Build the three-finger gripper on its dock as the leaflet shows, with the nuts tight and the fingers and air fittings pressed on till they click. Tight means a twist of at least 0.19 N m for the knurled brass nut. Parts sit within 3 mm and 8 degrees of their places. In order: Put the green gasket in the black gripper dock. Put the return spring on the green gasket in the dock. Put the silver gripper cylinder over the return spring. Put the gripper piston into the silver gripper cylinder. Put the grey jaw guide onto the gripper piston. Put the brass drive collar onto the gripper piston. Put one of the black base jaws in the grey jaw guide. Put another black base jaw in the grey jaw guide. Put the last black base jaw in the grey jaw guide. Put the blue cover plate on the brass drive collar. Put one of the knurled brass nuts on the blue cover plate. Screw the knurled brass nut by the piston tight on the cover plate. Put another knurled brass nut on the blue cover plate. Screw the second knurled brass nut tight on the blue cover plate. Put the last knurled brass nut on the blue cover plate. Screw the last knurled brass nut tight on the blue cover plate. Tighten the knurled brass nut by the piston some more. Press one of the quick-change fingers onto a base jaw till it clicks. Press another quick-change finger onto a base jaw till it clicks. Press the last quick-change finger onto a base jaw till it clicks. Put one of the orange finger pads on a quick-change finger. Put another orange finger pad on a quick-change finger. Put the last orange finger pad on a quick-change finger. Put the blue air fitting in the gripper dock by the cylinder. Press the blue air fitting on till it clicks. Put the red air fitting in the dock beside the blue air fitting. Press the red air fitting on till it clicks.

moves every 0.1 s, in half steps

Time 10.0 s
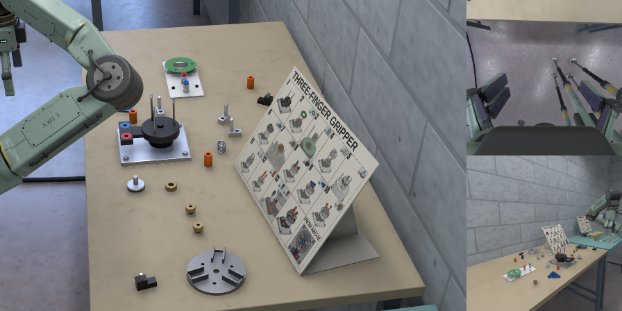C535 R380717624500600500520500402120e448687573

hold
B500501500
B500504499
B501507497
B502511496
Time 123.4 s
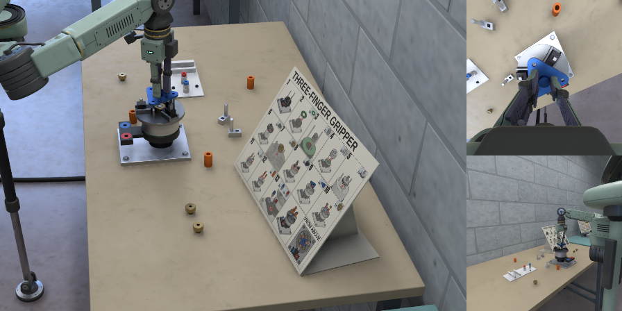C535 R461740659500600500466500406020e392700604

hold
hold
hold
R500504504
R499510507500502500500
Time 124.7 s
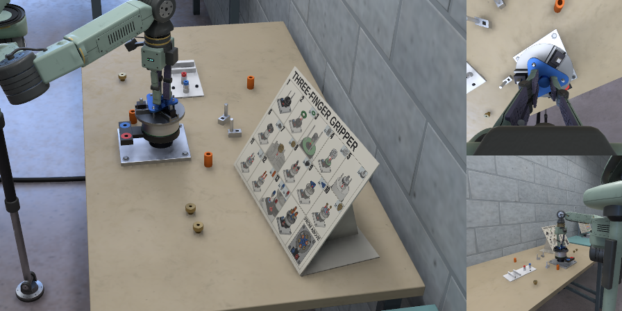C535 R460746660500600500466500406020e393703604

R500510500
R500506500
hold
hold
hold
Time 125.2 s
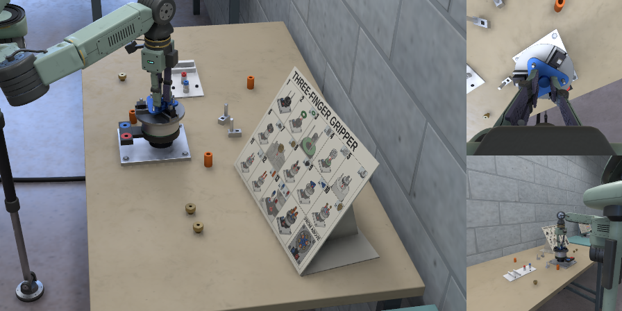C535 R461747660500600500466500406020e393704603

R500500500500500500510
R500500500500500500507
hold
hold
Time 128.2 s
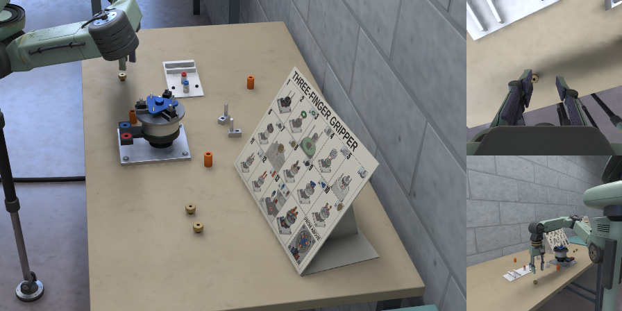C535 R428764739500600499483499402044e437699650

R483534542
R491530524502498499500
R497522508
R499512503
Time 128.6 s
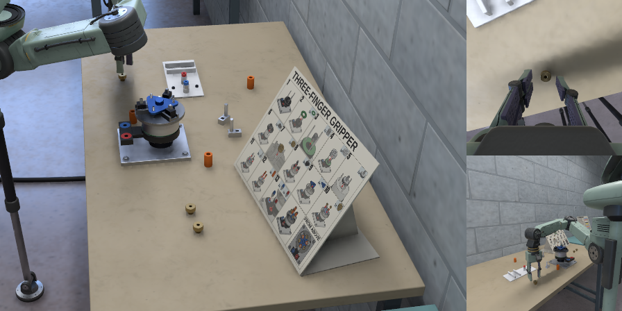C535 R425771746500600500484500401044e441701657

hold
hold
R500500500
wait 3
R498512496
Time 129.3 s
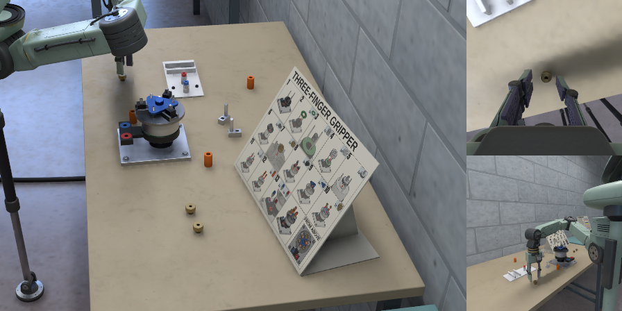C535 R425771746500600500484500401044e441701657

R497524493
R497528493
R499522498
R498514501
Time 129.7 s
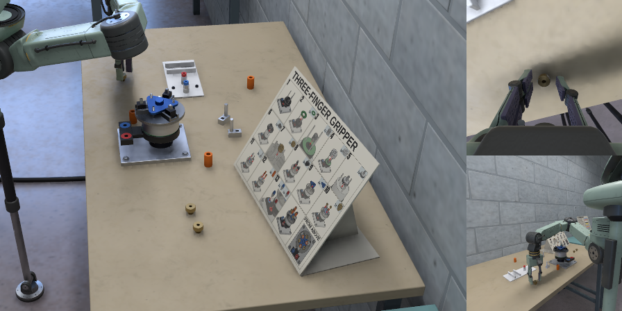C535 R425776745500600500484500401044e441703656

R500510500
R500504500
hold
R500500500500500500471
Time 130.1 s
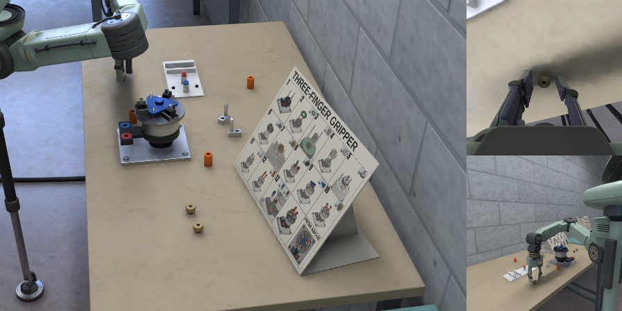C535 R425777745500600500484500401044e442703657

hold
hold
hold
hold
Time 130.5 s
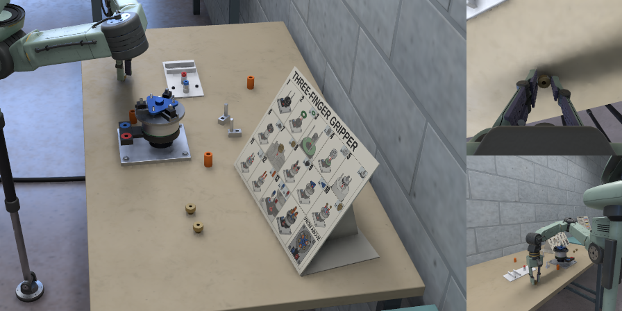C535 R425777745500600500484500401023e441703657

hold
hold
hold
hold
R500498500500500500490
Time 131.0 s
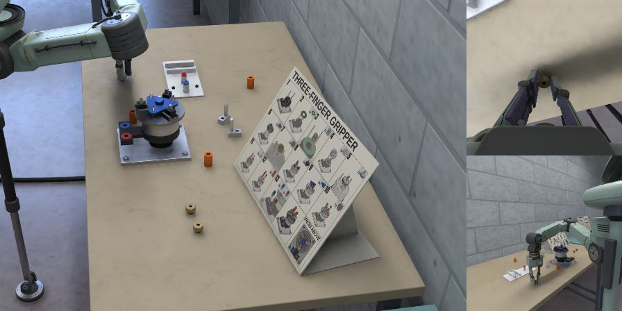C535 R425777745500600500484500401022e441703657

hold
hold
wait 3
R503482497500498500500
R508464488
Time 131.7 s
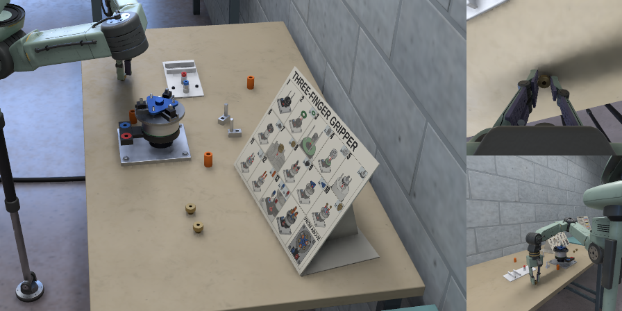C535 R425776744500600500485500401022e441703656

R521454463500496500500
R533456436500494500500
R543456417500490500500
R548452410498490501500
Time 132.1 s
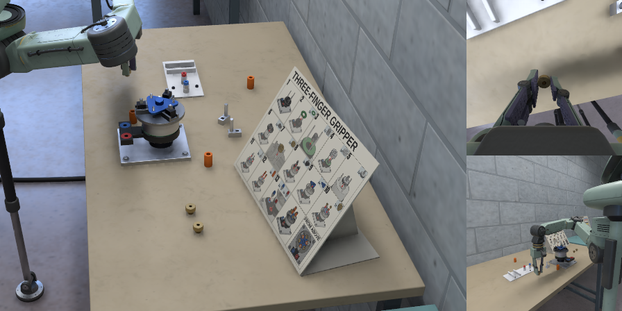C535 R431766733500600501489501401022e435701642

R548452410498490501500
R551448406498490501500
R551450404498488501500
R551450406498488501500
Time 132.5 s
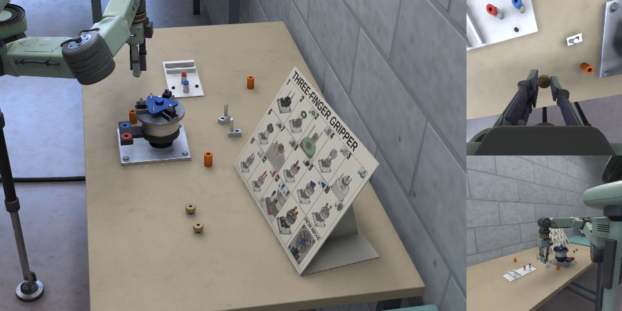C535 R441756714500600501497501400022e423703625

R550450409498490501500
R552450408497490499500
R551450406499490498500e453500461
R551450404499490498500e443472468
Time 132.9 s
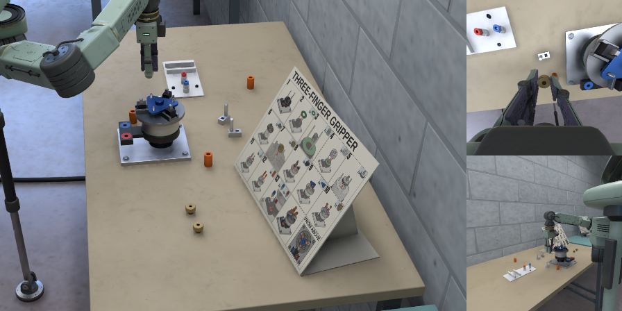C535 R452746695500600501504501400022e413705615

R550450407498490501500e451468477
R551448406498490501500e464484481
R551454406499488498500e471494484
R551460406499490498500e466472491
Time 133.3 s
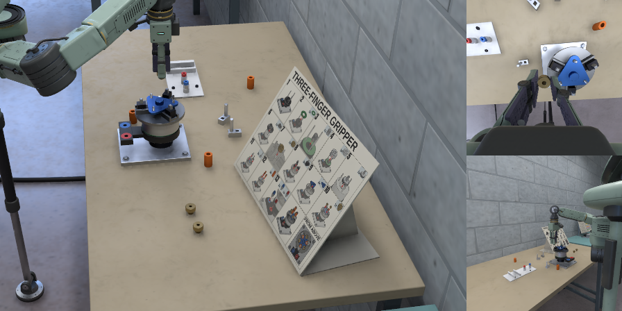C535 R462736676499600501512501401022e405701611

R545482418497490499500e471476493
R535504435497492499500
R523526462499494498500
R509534485500496500500
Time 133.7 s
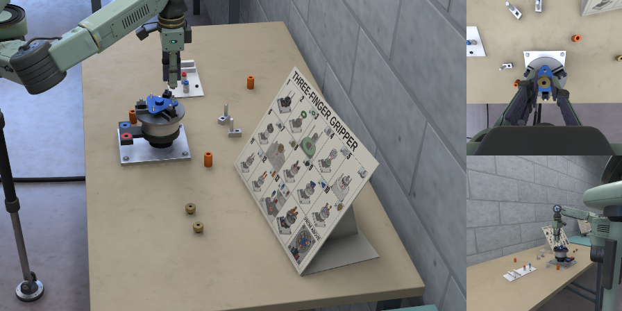C535 R469735662500600500517500402022e401700609

R502528499
R501514502
R501506502
hold
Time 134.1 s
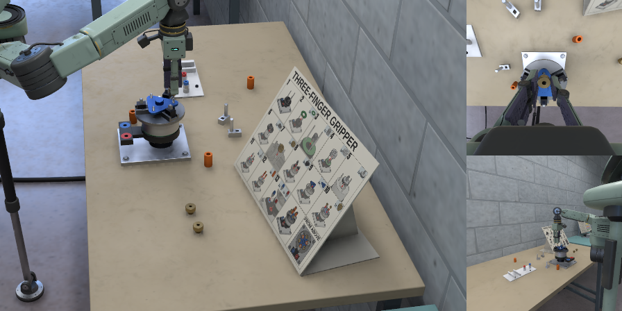C535 R469739662500600500518500402022e401702608

hold
hold
R498504501500484500500
R498506501500470500500
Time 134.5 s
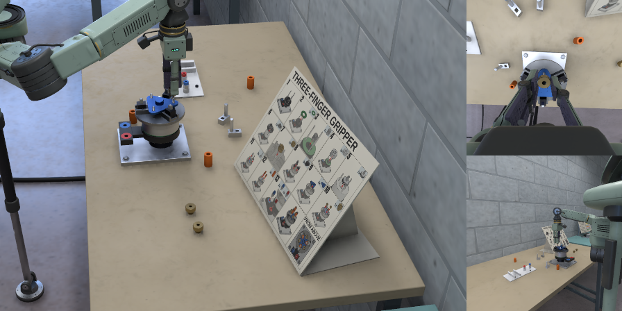C535 R469740662500600500525500403022e401703608

R498508501500462500500
R500508500498464501500
R500508500498478501500
R500510500500492500500
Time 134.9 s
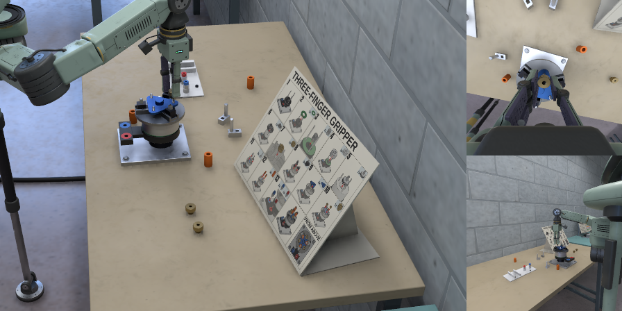C535 R469741662499600499544500410022e403706608

R500510500
R500512500
R500512500
R500510500
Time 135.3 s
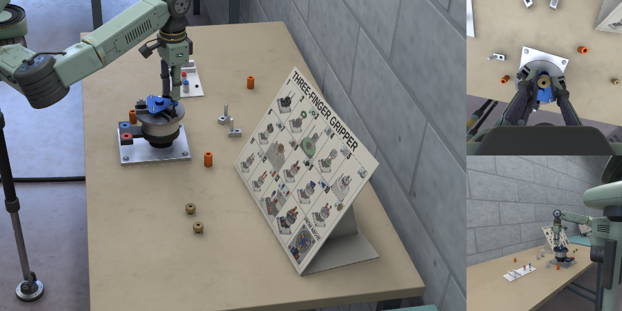C535 R469744662499600500544500410022e402707607

hold
hold
R500502500500548500500
R500502500500596500500
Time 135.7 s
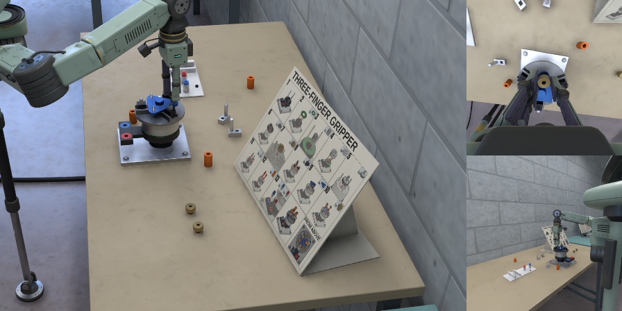C535 R469744662500600500525500403022e402706607

R500502500500620500500e480458504
R500502500499624498500
R500502500499624498500
R500502500500620500500
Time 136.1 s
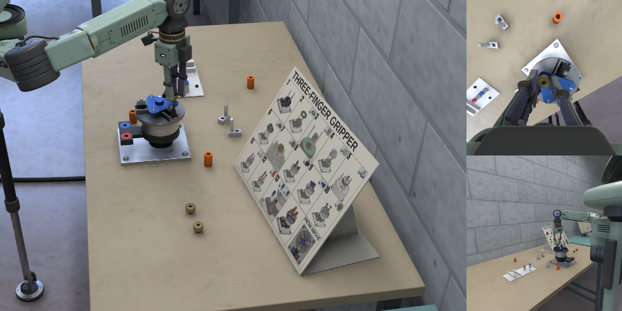C535 R469744662500600500442500419022e398698608

R500502500500624500500e493482503
R501502502500624500500
R501502502500624500500e502502499
R501502502500624500500e502506499
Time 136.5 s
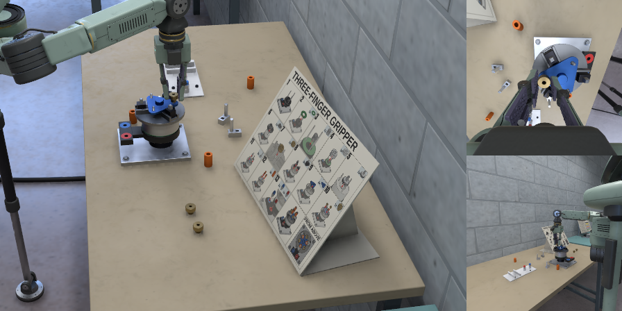C535 R469744662500600500400500491022e397694609

R501502502500624500500e503512497
R501502502500624500500e500500500
R501502502500622500500e502502499
R501502502500624500500e498496501
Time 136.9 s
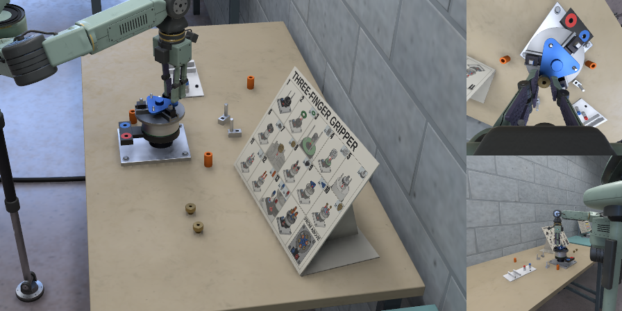C535 R469744662500600500429500571022e397695609

R503502501500622500500e500500500
R503502501500624500500e504506498
R503502501499622498500e502504499
R503502501499622498500e502504499
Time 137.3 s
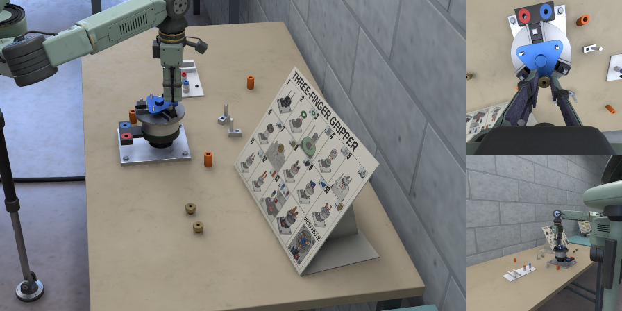C535 R469744662500600500508500600022e397695609

R503502501500620500500e501498502
R503502501500624500500e503500501
R503502501500624500500e501496502
R502502499500624500500e500502500
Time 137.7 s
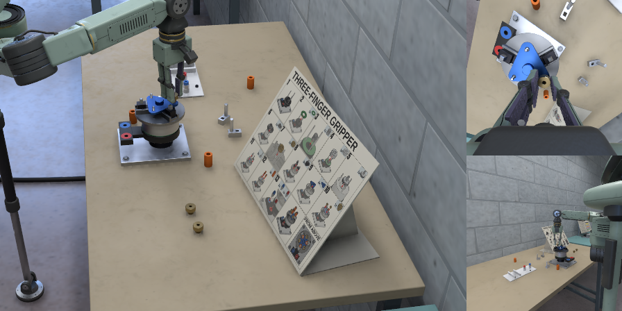C535 R469744662500600500581500558022e397695609

R502502499500622500500e498498501
R502502499500624500500e504508498
R502502499500624500500e500498500
R502504499500606500510
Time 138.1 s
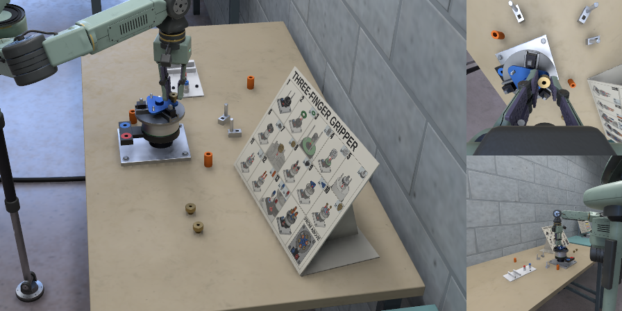C535 R469744662500600500597500475022e397695609

R502504499500524500506
R502504499500436500500
R502504499500388500500
R502502499500376500500e519548490
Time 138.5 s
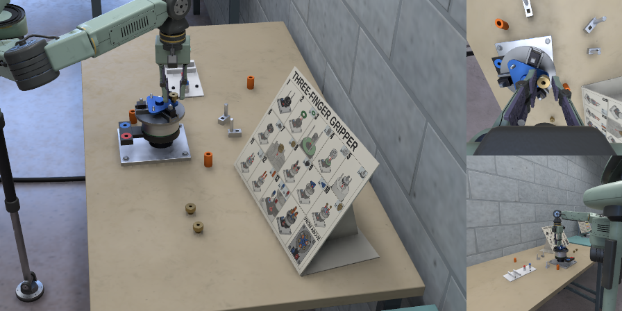C535 R470744662500600500599500516028e398697608

R501500502500374500500
R501500502500376500500
R498500501499376498500e504510498
R500500500499376498500e498496501
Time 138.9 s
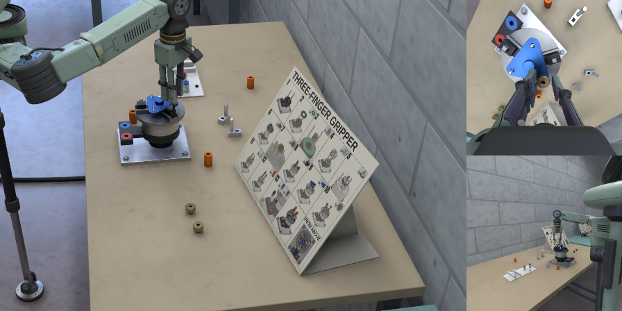C535 R469744662500600500550500586028e401704607

R497498499500378500500e496490502
R500500500500378500500
R500500500500376500500e498496501
R500502500500376500500
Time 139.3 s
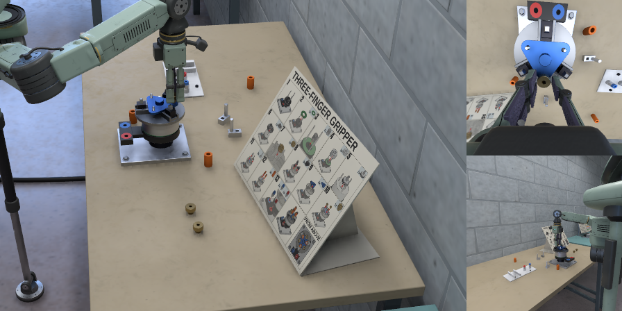C535 R469744662500600500466500594028e401704607

R500500500500378500500e498494501
R500500500500378500500e500500500
R499500498500378500500e496488502
R498500501500376500500e500500500
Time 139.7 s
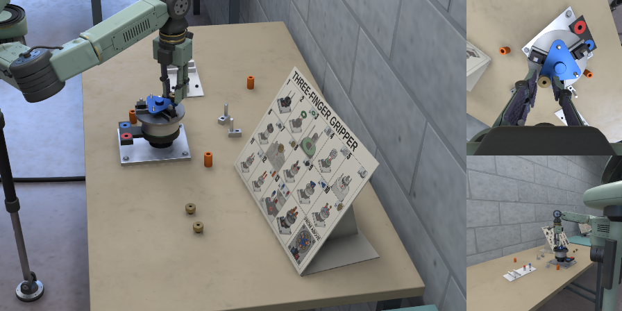C535 R469744662500600500406500534028e400703607

R500500500500376500500e500500500
R500500500500378500500e500502500
R502500499500380500500e498496501
R500500500500376500500e498496501
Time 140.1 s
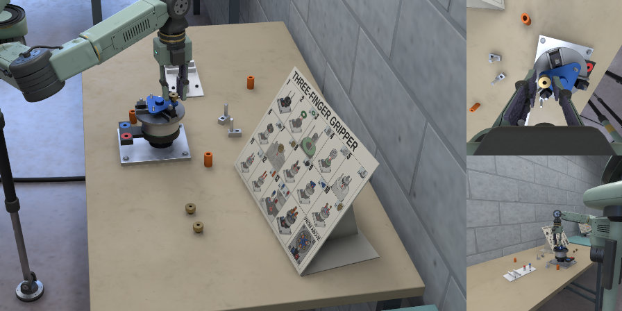C535 R469744662500600500413500452028e400703607

R500500500500376500500e502504499
R500500500500376500500e500500500
R500500500500378500500
R500500500500376500500e498496501
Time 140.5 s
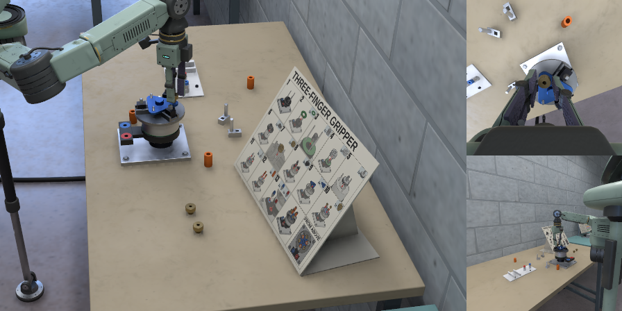C535 R469744662500600500482500402028e401704607

R502500499500376500500e500500500
R499500498500394500487
R500500500500474500500
R500502500500562500500
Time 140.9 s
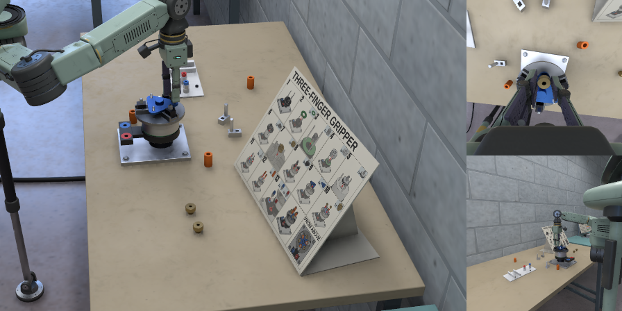C535 R469744662500600500525500403023e401705607

R500500500500612500500
R498500501500622500500e482454508
R498500501500624500500
R498500501500624500492e491470508
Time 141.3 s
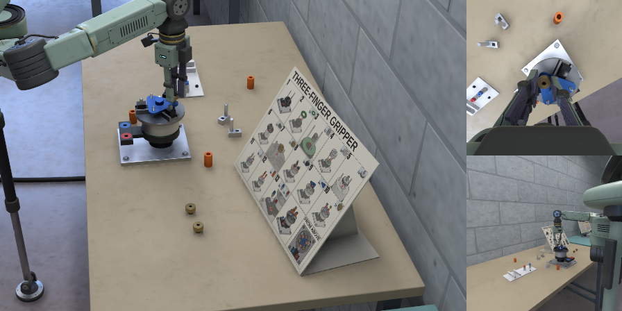C535 R469744662500600500443500418022e398697608

R498500501500624500500e495486504
R499500503500624500500e501498502
R499500503500624500500e501496502
R501500502500622500500e503500501
